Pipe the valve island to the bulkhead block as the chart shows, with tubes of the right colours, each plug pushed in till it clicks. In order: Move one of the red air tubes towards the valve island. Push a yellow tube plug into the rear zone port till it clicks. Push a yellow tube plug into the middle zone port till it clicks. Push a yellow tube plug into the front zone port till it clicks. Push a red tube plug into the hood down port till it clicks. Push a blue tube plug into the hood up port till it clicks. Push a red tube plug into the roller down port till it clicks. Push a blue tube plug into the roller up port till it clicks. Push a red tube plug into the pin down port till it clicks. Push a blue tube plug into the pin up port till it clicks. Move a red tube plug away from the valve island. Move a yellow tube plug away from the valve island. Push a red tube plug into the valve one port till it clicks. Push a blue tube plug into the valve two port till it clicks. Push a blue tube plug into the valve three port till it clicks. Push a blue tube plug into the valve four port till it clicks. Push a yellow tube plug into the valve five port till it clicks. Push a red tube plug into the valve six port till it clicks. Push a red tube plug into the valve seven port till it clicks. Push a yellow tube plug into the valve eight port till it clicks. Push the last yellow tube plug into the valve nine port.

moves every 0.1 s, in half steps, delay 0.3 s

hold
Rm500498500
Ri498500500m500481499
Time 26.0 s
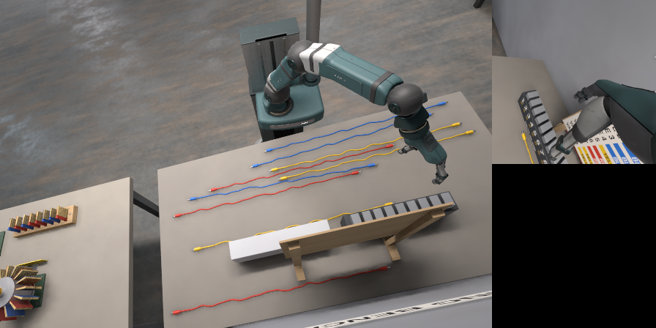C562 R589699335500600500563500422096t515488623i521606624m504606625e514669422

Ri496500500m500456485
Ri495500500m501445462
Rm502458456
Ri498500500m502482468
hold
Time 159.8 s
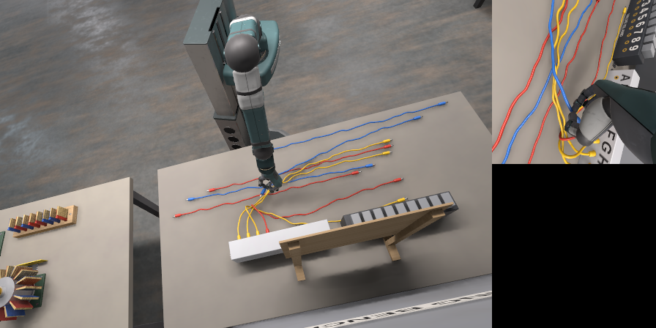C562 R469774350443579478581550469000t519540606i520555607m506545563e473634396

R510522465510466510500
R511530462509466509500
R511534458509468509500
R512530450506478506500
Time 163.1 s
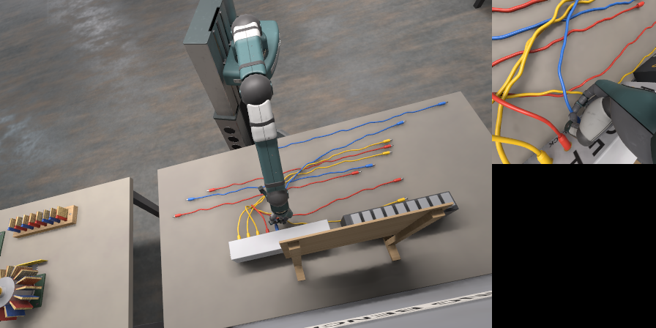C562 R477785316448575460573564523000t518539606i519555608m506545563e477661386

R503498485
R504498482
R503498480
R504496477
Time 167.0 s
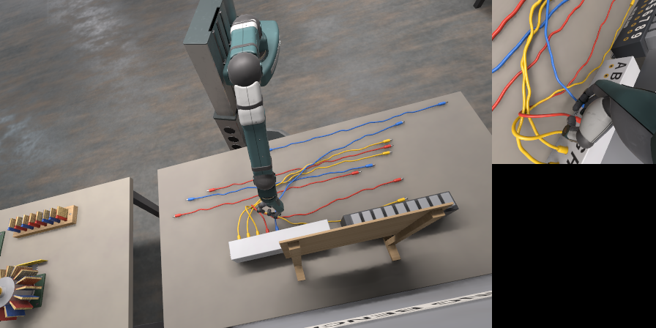C562 R467773323441577474581555479006t518532606i518562607m506544574e471644391

R460506497489534488500
R460506497487534489500
R460506494487534489500
R459508493489534488500
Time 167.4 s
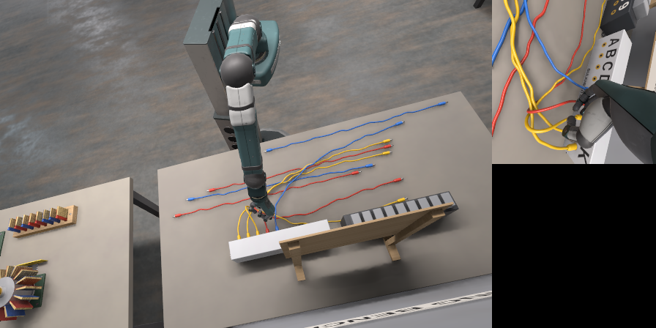C562 R458774323442580483576546455006t518532606i518562607m506544574e466644391

R460508494488534486500
R459508495486532487500
R459508495486532487500
R458508494486532487500
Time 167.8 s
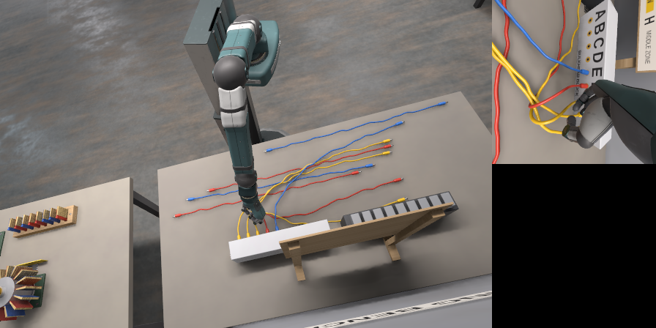C562 R450775322446584490566535433006t518532606i518562607m506544574e461645390

R459508493486532487500
R458510494485532485500
R458510494485532485500
R459510493485530485500
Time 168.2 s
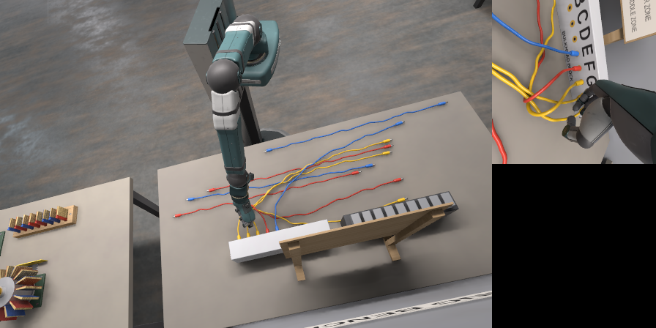C562 R442777321453588494550521416006t518532606i518562607m506544574e456647390

R465508494489526488500
R470506496490520490500
R480504497492514493500
R487504498495508496500
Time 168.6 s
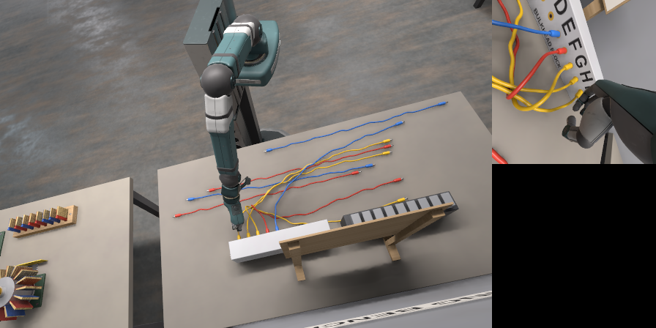C562 R433780320462592495530507405006t518532606i518562607m506544574e450650390

R493502499497504499500
hold
R500500500500500500500
hold
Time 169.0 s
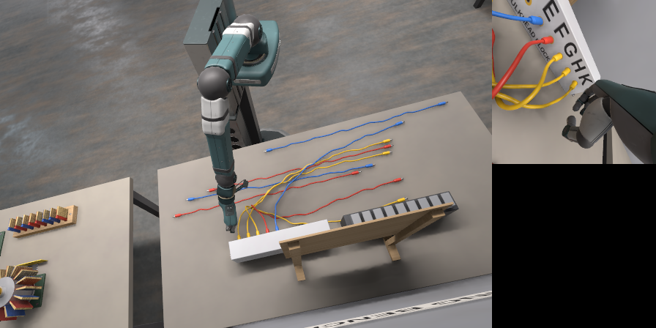C562 R429781319466594494519501402006t518532606i518562607m506544574e448652390

hold
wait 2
B497500500
B489500500
R498498501 B476500500
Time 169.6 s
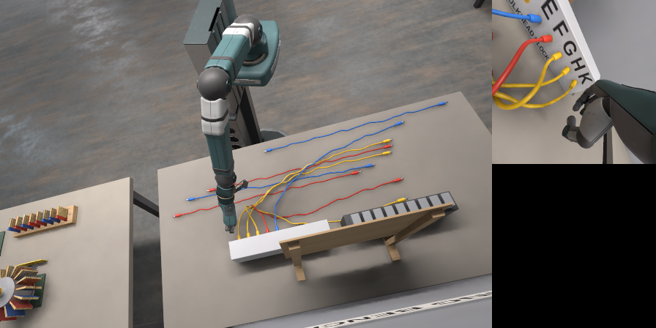C562 R429781319466594494518500402006t518532606i518562607m506544574e447653390

B463500501
B452500501
B445500500
B439500500
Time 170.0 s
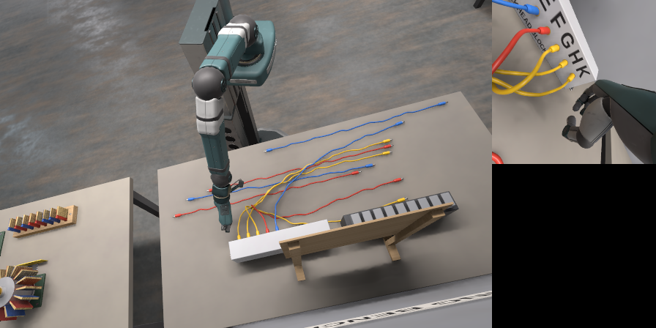C562 R422781320466594494518500402006t518532606i518562607m506544574e443653391

B436500500
B435500500
B438500500
B444500500
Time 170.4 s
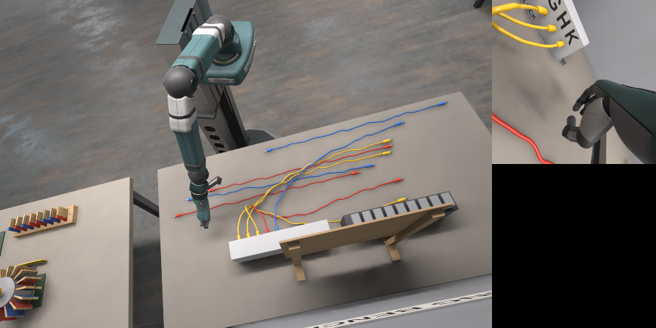C562 R398781325466594494518500402006t518532606i518562607m506544574e420652396

B452500500
B462500500
B475500500
B488500500
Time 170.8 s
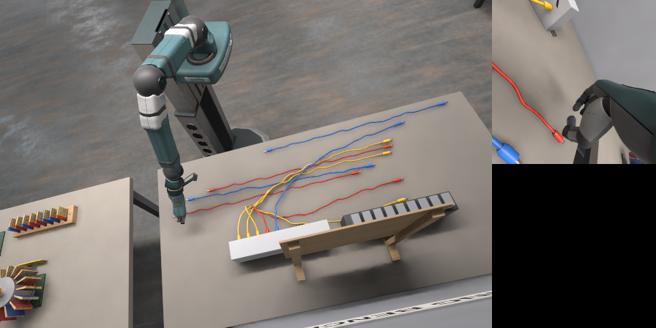C562 R373781330467594494518500402006t518532606i518562607m506544574e395652401

hold
hold
hold
hold
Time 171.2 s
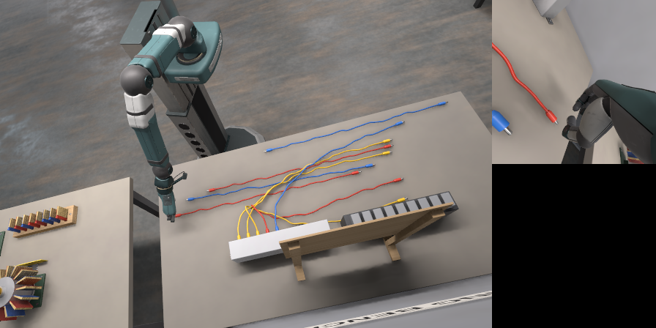C562 R364781332467594494518500402006t518532606i518562607m506544574e383652404

R511516503
R522534506501500497500
R524546507501500497500
R520548507501500497500
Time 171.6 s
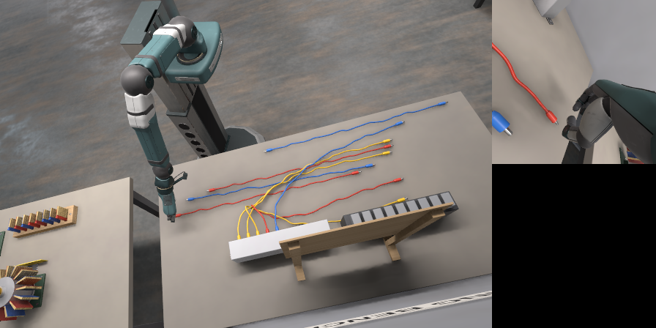C562 R364781332467594494518500402006t518532606i518562607m506544574e383652404

R512542505
R505534502
R503526501
R502520499
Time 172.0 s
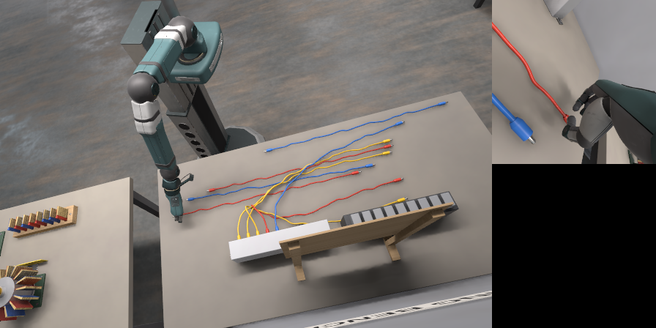C562 R369791334469595495518501402006t518532606i518562607m506544574e385659402

R502514499
R501510502
R501506502
Ri500500501
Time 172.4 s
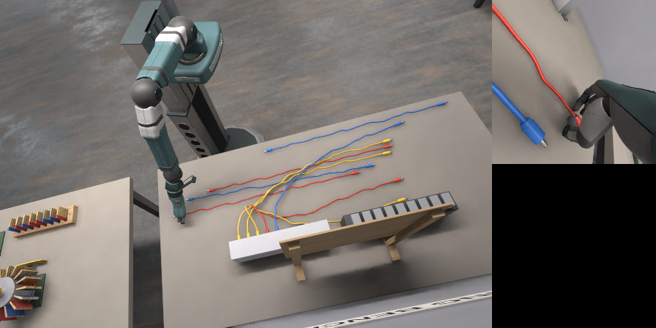C562 R369796334469595494518500402006t518532606i518562607m506544574e385665401

R501506502t500504500i500496501
hold
Ri500496501
Rt500502500i500496501
Rt500502500i500496501
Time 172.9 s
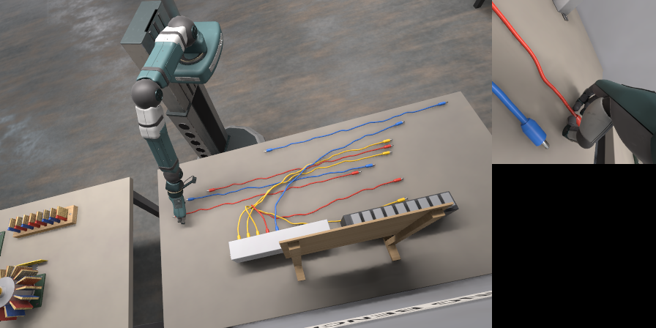C562 R369796333469595494518500402004t518533606i518561607m506544574e385665401

Ri500496500
Rt500497500i501496500
Ri501496500
Ri501496500
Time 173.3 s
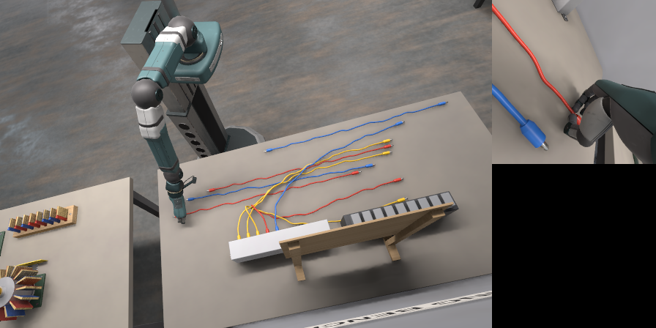C562 R369796333469595494518500402000t518537606i519557607m506544574e385665401

Ri500496500
Ri500496500
hold
Rt500502500i500499500
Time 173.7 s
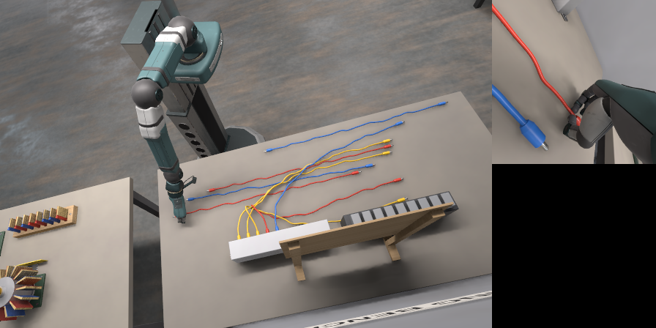C562 R369796333469595494518500402000t518534606i519554607m506544574e385665401

Rt501506498i501496498m500500497
Rt501509496i502493496
Rt501509496m500500497
Rm500500497
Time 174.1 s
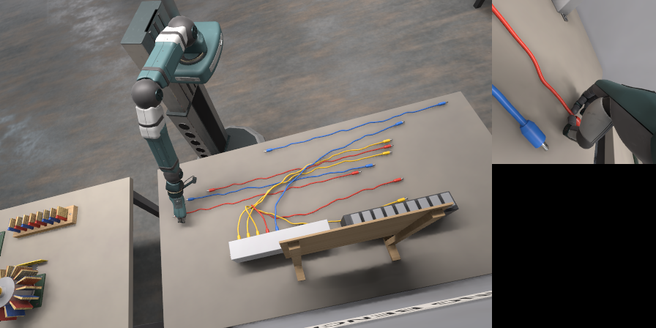C562 R369796333469595494518500402000t518534606i519552607m506544574e385665401

Ri498494497m500500497
Rm500500497
Rm500500497
Ri500493497m500500497
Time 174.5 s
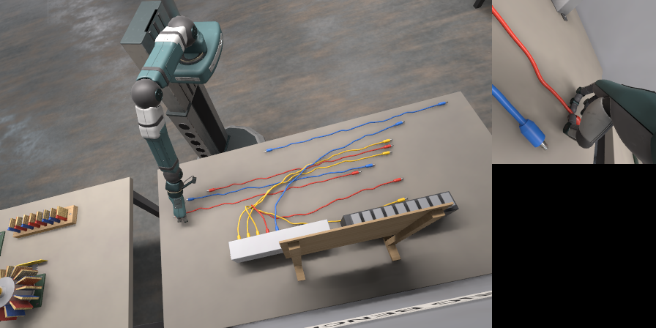C562 R369796333469595494518499402000t519535606i523551606m507544571e385665401

Rm500500497
Rt501510495i502492495m500500497
Rt502516491i503487491
Rt502517490i503486490m500501498
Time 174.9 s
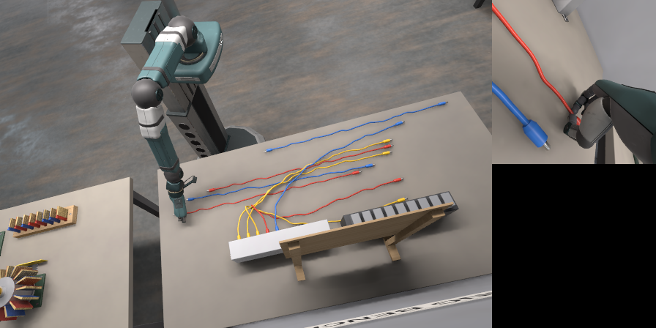C562 R370796334469595494518500402000t518536606i520551606m507544567e385665401

R496500502
R499492503
R502480504501498502500t502515492i503487492m500500499
R509468504502494504500t501511495i502490495
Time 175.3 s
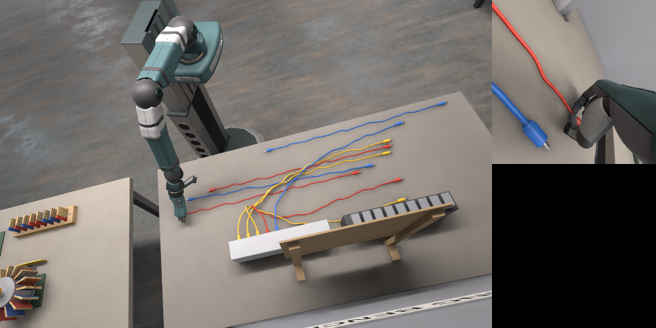C562 R370796334469595494518500402000t518536605i519551606m507544564e385665401

R519456506505490504500t500508497i501493497m500500499
R529450511508484507500
R541452516510478510500t501510495i502492495
R551460522513472511500i502491495
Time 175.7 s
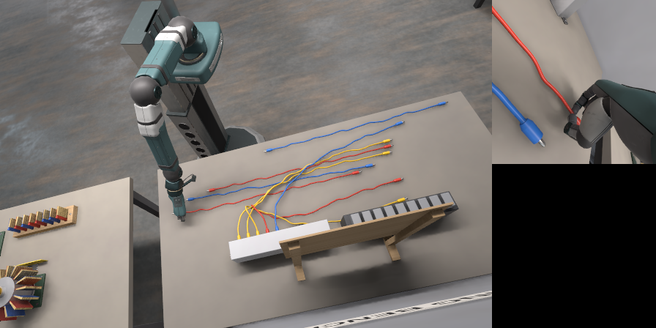C562 R370792334468594494520501402000t518536606i519551607m507545563e385661401

R555474525513470511500t501509495i502492495
R556486527511470512500t501511494i502490494
R555494529511470512500t501510495i502491495
R555498529511470512500i502492495
